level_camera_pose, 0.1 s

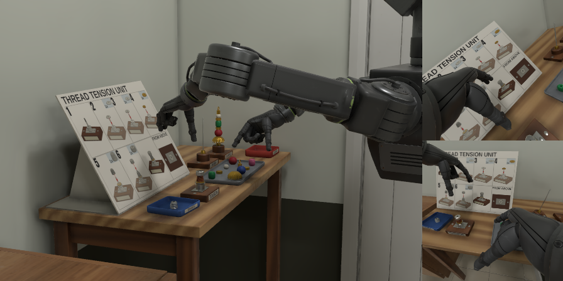R 105 300 1572, -32 78 -54, -86 0 51, 61, tips 13 -11 103, 13 89 104, 5 37 63, -9 33 56, -18 33 50. L -83 251 1502, -5 97 25, 80 19 -57, 81, tips 13 11 103, 20 -89 104, 6 -89 105, -8 -34 55, -18 -33 50. Base. Camera 409, 0 18 98, 100 0 0
R526575643468578446414500551061t500500500i500500500m500500500r500500500l500500500 L479563625495597525580519443081t500500500i500500500m500500500r500500500l500500500 B500500500

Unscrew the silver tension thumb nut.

Ri501500500m500499500 L486568621513599506591490460081l501500501
